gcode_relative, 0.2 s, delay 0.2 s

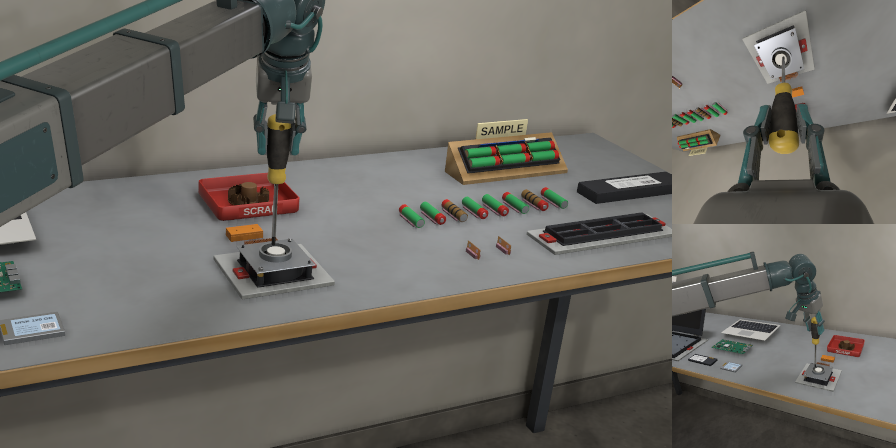R 673 497 1023, 9 30 -95, -96 28 0, 33. Camera 193 -714 1501, 39 82 -42, 91 -40 7

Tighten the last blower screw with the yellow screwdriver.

G91 G1 X-5.8 Y-7.4 Z0.5 A0.1 B0.0 C24.6 S0.0
